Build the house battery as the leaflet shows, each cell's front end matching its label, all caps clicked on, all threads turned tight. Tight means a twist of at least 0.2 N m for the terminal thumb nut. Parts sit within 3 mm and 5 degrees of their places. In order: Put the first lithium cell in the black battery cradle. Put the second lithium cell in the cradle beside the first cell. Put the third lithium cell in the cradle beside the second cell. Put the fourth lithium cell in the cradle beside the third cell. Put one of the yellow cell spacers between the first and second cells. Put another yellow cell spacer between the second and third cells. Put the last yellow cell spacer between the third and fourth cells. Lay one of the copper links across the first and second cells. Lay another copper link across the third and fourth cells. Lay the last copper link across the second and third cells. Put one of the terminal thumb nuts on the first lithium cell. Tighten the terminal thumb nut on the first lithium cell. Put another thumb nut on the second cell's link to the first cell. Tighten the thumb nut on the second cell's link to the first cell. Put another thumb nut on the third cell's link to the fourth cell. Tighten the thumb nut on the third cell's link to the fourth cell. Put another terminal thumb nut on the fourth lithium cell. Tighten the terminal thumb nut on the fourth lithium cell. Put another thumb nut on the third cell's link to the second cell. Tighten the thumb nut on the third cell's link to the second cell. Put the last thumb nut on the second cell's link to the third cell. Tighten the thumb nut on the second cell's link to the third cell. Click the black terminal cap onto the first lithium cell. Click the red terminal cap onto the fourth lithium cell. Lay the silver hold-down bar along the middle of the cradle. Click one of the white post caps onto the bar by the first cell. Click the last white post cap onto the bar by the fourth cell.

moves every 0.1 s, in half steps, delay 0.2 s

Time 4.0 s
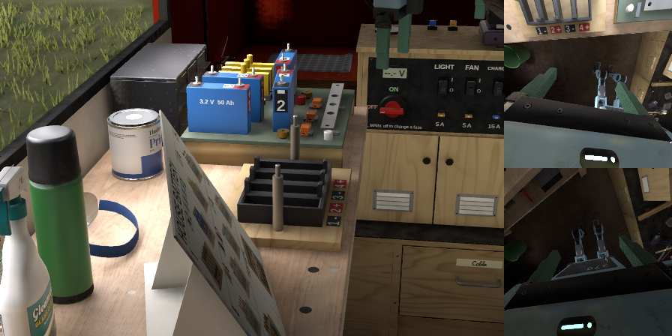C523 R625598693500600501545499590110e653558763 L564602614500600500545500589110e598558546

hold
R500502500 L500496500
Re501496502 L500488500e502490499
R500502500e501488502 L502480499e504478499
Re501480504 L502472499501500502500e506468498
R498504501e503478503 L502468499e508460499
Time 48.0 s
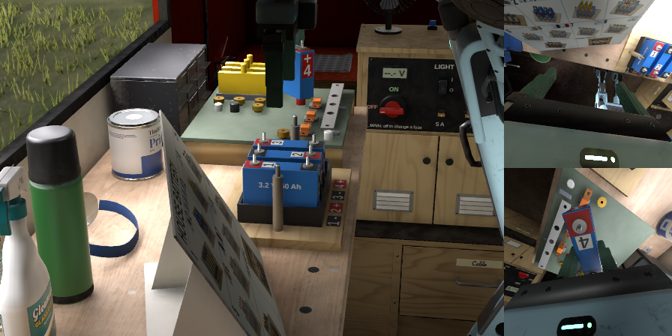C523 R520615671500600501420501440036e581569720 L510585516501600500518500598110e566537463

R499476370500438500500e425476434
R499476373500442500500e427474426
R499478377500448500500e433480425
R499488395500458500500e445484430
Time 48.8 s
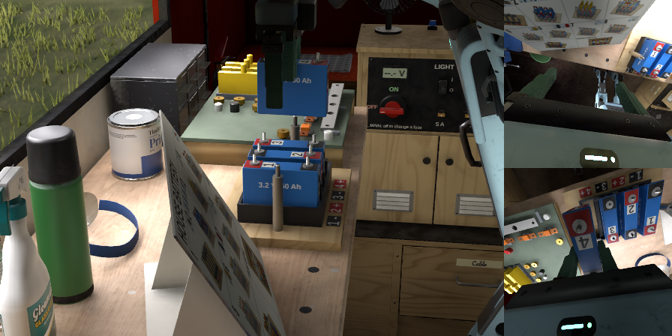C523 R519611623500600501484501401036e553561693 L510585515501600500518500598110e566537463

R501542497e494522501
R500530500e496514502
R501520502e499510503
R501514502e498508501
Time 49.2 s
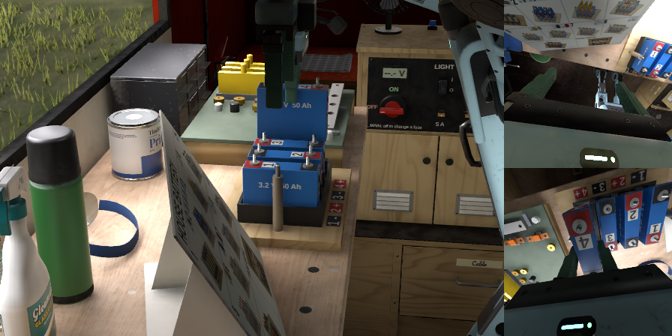C523 R519622620500600501485501401036e549567691 L510585516501600500518500598110e566537463

R502508499e500502500
R502506499e499502498
R500500500
hold
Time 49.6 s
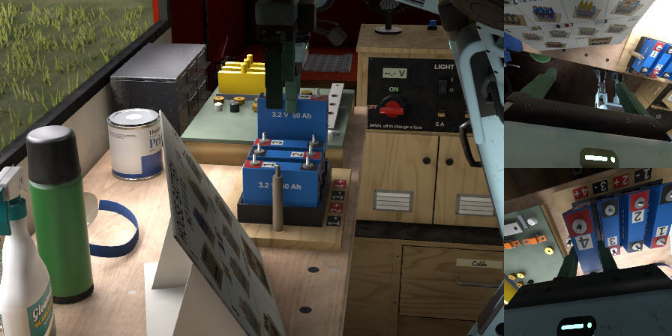C523 R519626620500600501485501401036e549569691 L510585516501600500518500598110e566537463

hold
hold
hold
hold
hold
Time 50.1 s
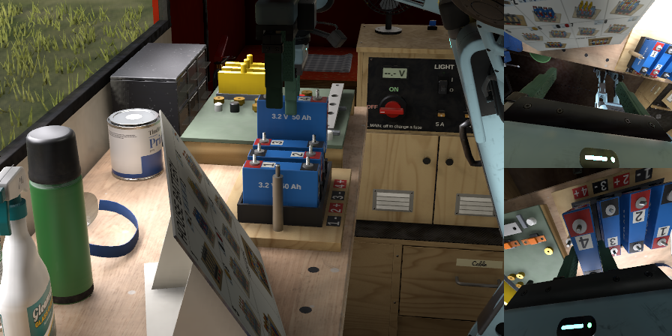C523 R519627621500600501485501401036e549569691 L510585516501600500518500598110e566537463

hold
R500500500
R500508500498500501500
R502514499
R502518499
R500526500
R500536500
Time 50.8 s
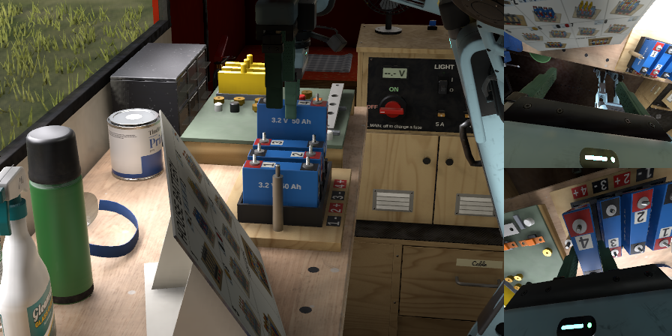C523 R519630621500600500485500401036e549571692 L510585516501600500518500598110e566537463

R500542500e495520498
R502540499e496520500
R498534501e496516497
R500520500e499508498
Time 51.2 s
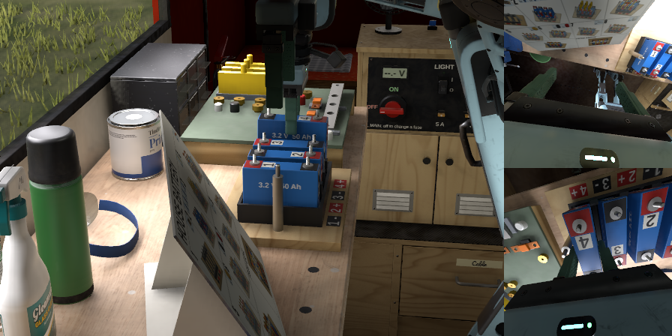C523 R519638620500600500485500401036e548575692 L511585516501600500518500598110e566537463

R500506500e499502498
Re499500498
hold
hold
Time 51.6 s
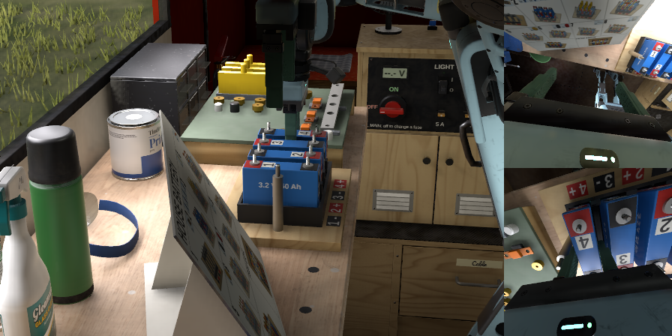C523 R519644621500600500485501401036e548578691 L511585516501600500518500598110e566537463

R500502500501500502510
R500502500501500502508
hold
hold
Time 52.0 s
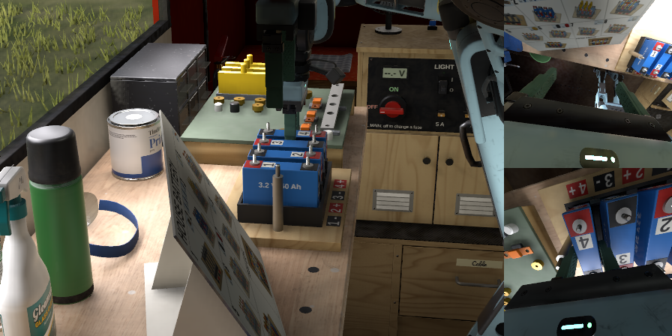C523 R519644621500600501485501401044e547578691 L511585516501600500518500598110e566537463

R500494500
R500480500
R502456499
R502430499
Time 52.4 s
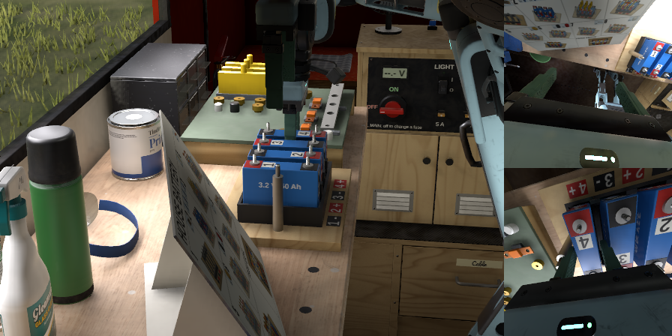C523 R519643621500600501485501401044e547578691 L511585516501600500518500598110e566537463

R498422505500502500500e512454505
R495434516500504500500
R492452532499516498500
R490472549499534498500
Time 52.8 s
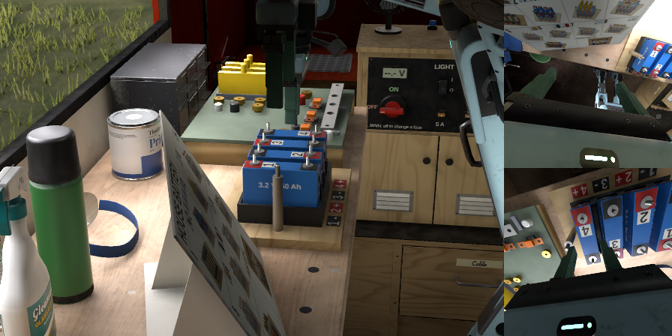C523 R519630621499600501484501401044e549571692 L511585515501600500518500598110e566537463

R484486570500554500500
R478496589500572500500
R475500603500588500500e549502555
R476502609500598500500e551498552
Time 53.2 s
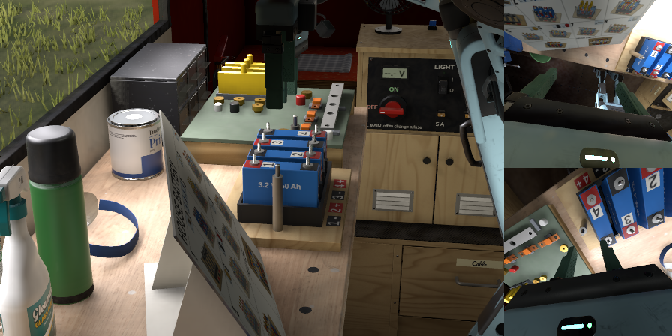C523 R516624633500600501455500411044e554569698 L511585515501600500518500598110e566537463

R474502610500604500500e551500547
R475502608500606500500e544504538
R476502605500606500485e538506532
R476504602499606498500e536506528
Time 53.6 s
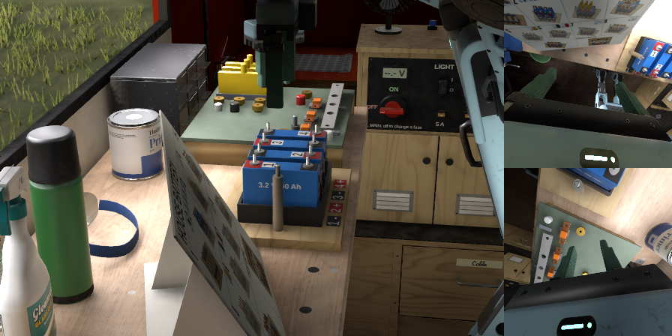C523 R511624657500600500407500464044e565569709 L511585516500600500518500598110e566537463

R475500600499606498500e530504522
R476500602500606500500e525498516
R477504604502606499500
R474502606502606499500
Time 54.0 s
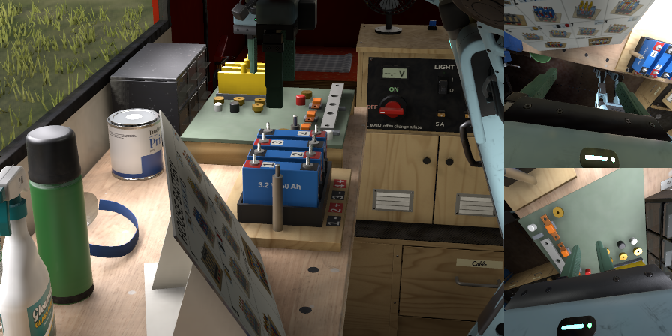C523 R505625679500600500409501541029e573570715 L511585516500600500518500598110e566537463

R473504608500602500500
R474502610500598500500
R477502604500588500500e494498497
R478502589500572500500
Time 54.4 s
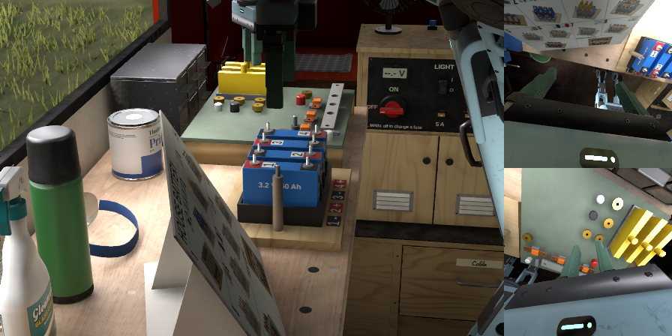C523 R500626702501600500463500593029e575572718 L511585515501600500518500598110e566537463

R481502570500552500500
R488508548500534500500
R491512530503518501500
R496516514503508501500
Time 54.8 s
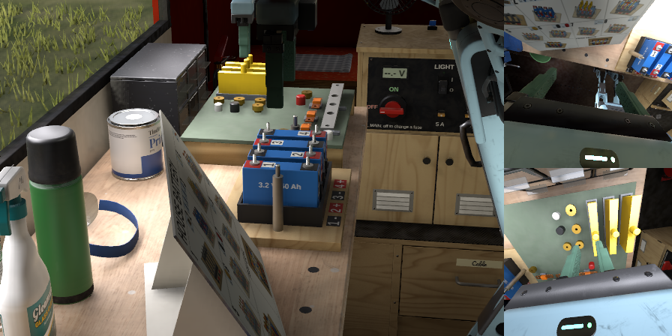C523 R496626719501600499512500599029e573572716 L511585515501600500518500598110e566537463

R499512503
R500504500
R500500500
hold
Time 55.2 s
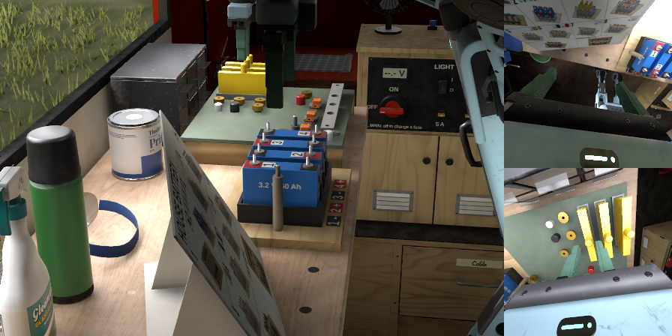C523 R496629722501600501517499598029e572574716 L511585515501600500518500598110e566537463

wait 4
R501508502
R499518503
R499528503
R500534500
R500528500
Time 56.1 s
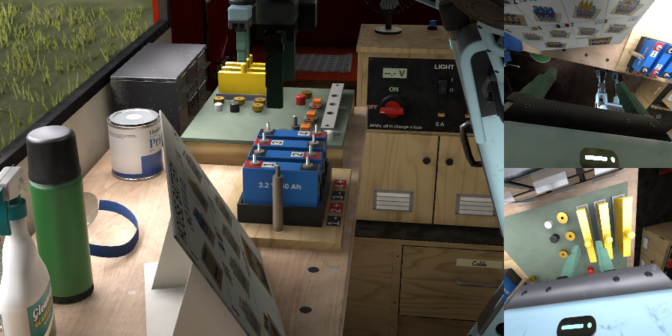C523 R496631723501600501517499599029e572574716 L511585515501600500518500598110e566537463

R500518500
R500510500
R500504500500500500471
hold
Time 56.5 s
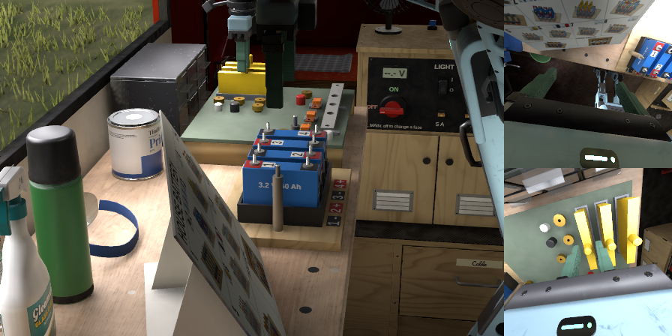C523 R496636723501600500517499599029e572577716 L511585516501600500518500598110e566537463

hold
hold
R500496500
R500486500
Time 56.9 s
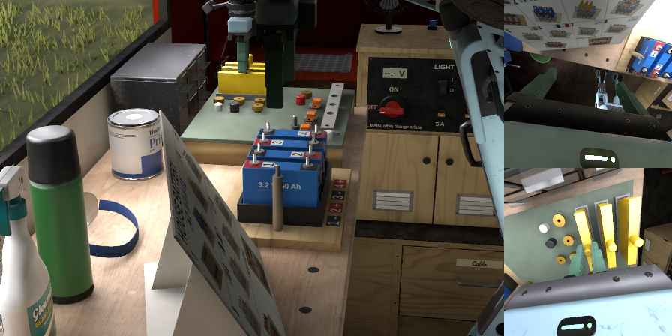C523 R496637723501600500517499599013e572577716 L511585515501600500518500598110e566537463

R501470497
R502448487e501472497
R504434470
R509442433
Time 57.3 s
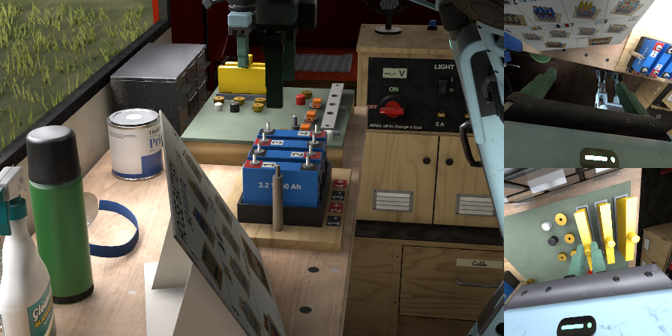C523 R496633722500600500517499599013e572576716 L511585516501600500518500598110e566537463

R515462398499498498500
R517476377e500480496
R518482367e491476489
R521484363
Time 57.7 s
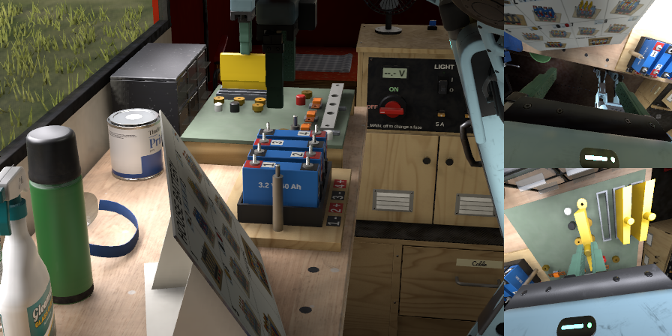C523 R498622706501600501517499599013e574570716 L511585516501600500518500598110e566537463

R520482361
R519484364
R520484361e459472459
R520484361
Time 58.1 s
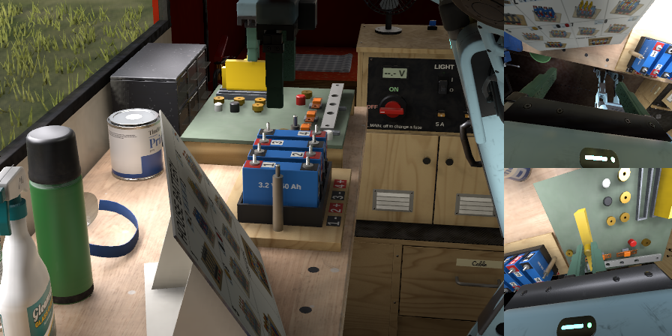C523 R502618677500600501517499599013e571566713 L511585516501600500518500598110e566537463

R520482361500498500500
R519484364
R519486364e449474428
R518484362e451472420
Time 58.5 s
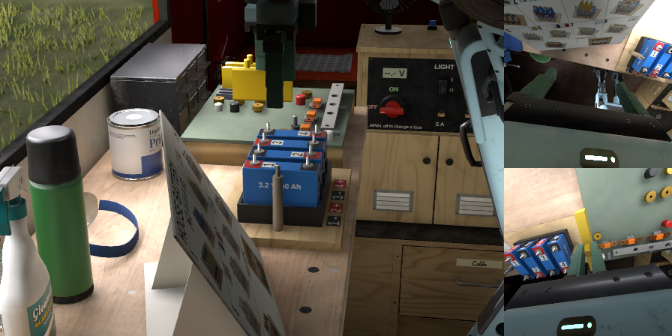C523 R506615648500600501516499599013e562561703 L511585515501600500518500598110e566537463

R519484364e455474415
R519482364e459472404
R518486367
R518486371
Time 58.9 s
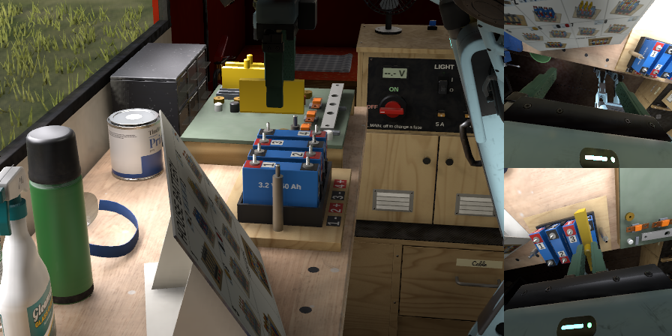C523 R510611618500600501516499599013e551555686 L511585516500600500518500598110e566536463

R517492381
R512514414
R509536445e487510455
R503542476e491512480
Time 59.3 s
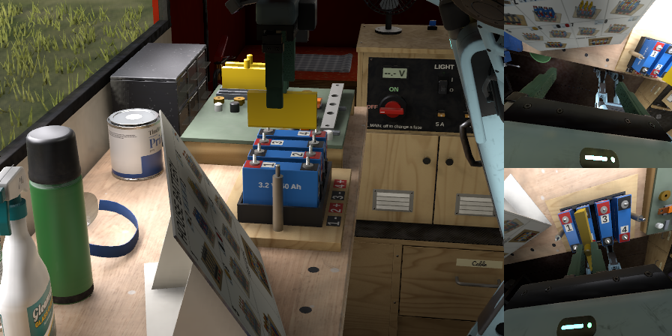C523 R513609592500600501516499599013e544552665 L511585515501600500518500598110e566537463

R499534494
R500524500
R500514500
R500508500
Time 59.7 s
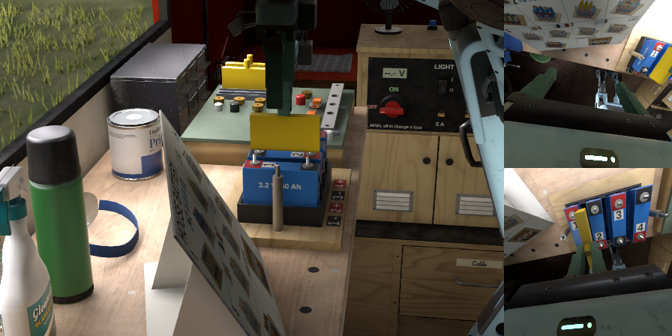C523 R514617587500600501516499599013e542554658 L511585516501600500518500598110e566537463

hold
hold
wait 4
R497508504
R496514505
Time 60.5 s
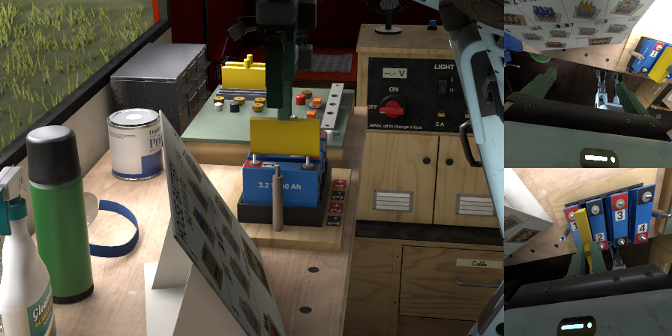C523 R514619587500600501516499599013e541555658 L511585515501600500518500598110e566537463

R495518503
R498520501
R500528500
R500534500
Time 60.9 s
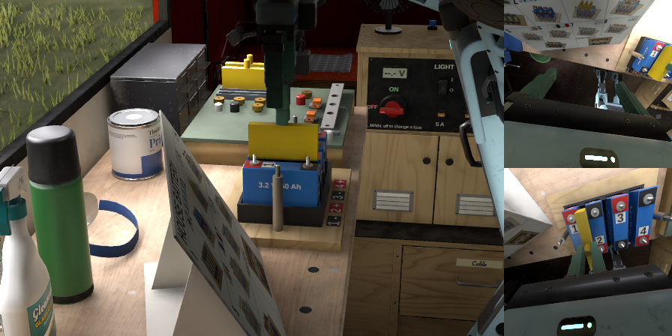C523 R513622588500600501516499599013e541557659 L511585516501600500518500598110e566537463

R500538500
R500540500
R500540500e495512496
R500538500
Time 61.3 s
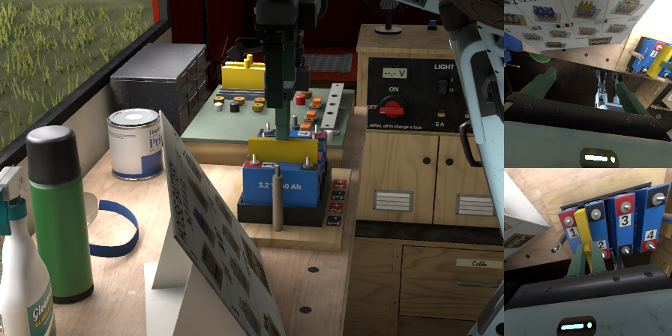C523 R513629588500600501516499599013e539560659 L511585515501600500518500598110e566537463

R500532500
R500524500
R500514500
hold
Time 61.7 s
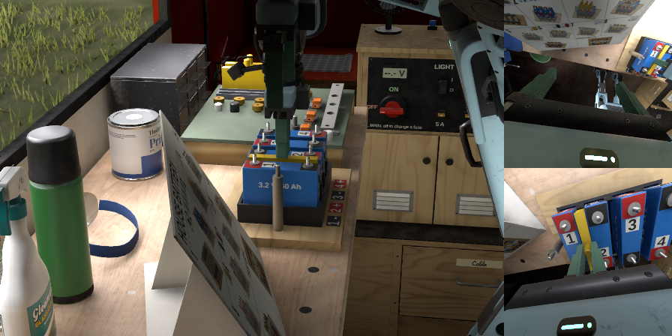C523 R513637588500600501516499599013e538564658 L511585515501600500518500598110e566537463

hold
R500502500500500500513
hold
hold
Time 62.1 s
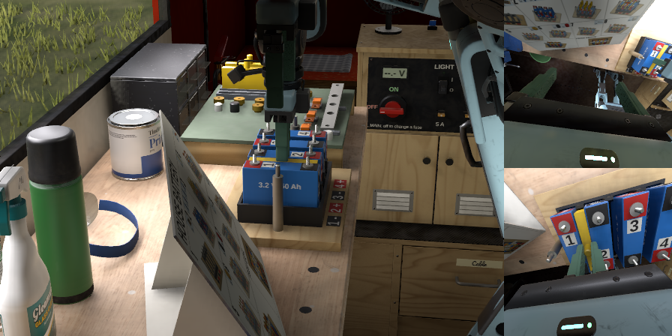C523 R513638588500600501516499599013e538565658 L511585515501600500518500598110e566537463

hold
R500492500
R500480500
R500460504
R499440514
